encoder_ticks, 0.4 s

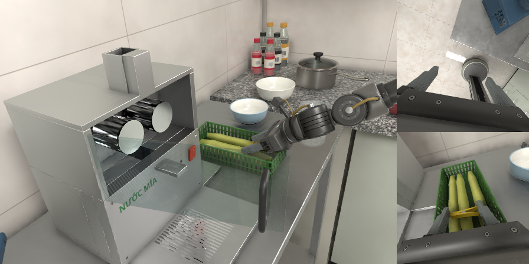R joints 6 61 -38 85 5 -19 70, 555 -565 55, 83 -11 -54, -13 -99 0, 62. L joints 143 44 -132 115 -75 32 152, 453 358 432, 0 0 -100, 0 -100 0, 110. Torso joints 879. Camera 333 199 548, 40 -78 -49, -90 -42 -7
2122,2740,1618,3016,2100,1832,2845,62,3678,2551,552,3356,1198,2412,3772,110,879

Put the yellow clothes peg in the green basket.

2122,2735,1617,3009,2102,1836,2842,69,3678,2551,552,3356,1198,2412,3772,110,879
